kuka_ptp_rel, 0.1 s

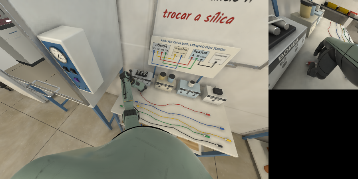R joints -29 33 73 -42 -108 113, 679 163 19, 29 0 -96, -1 -100 0, 15, tips 22 32 129, 23 81 130, 8 52 90, -13 48 79. Torso joints 583. Base. Camera 101 26 756, 58 21 -79, 34 -94 0

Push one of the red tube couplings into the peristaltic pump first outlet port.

PTP_REL {A1 -0.19, A2 -0.12, A3 1.91, A4 -0.46, A5 -1.44, A6 -1.15}
GRIP(15.1)
